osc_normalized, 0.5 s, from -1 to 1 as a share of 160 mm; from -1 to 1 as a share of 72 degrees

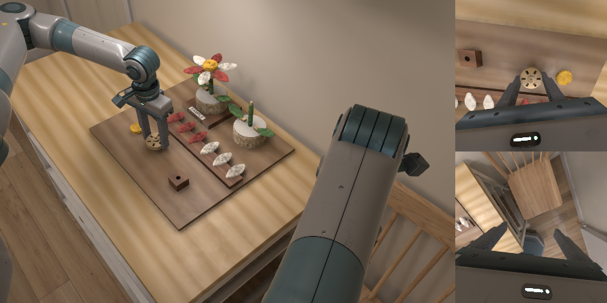R 681 30 277, 0 0 -100, 0 -100 0, 128. L 354 541 39, 0 -1 -100, -78 63 -1, 57. Base. Camera 495 -268 862, 6 67 -74, 100 -8 0

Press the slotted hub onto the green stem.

[0.003, -0.001, -0.002, 0.000, 0.000, 0.000, -1.00, 0.493, -0.017, 0.400, 0.004, 0.002, -0.017, 0.37, 0.000, 0.000, 0.000]
